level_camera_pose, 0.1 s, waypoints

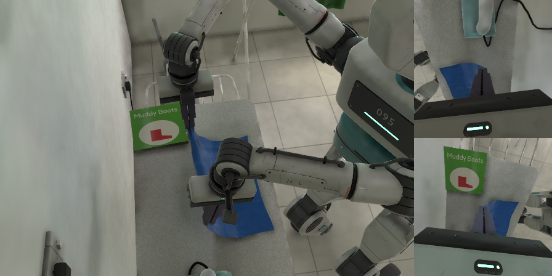R -75 903 701, 0 100 0, 98 0 18, 2. L -24 904 428, -20 98 2, -96 -19 -19, 2. Camera 1914, -3 81 58, 100 3 0
R481726425500600500598500518002 L494726357480598502404481481002

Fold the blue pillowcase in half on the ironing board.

R487728427500600500598500518000 L499729359481598502404481481005
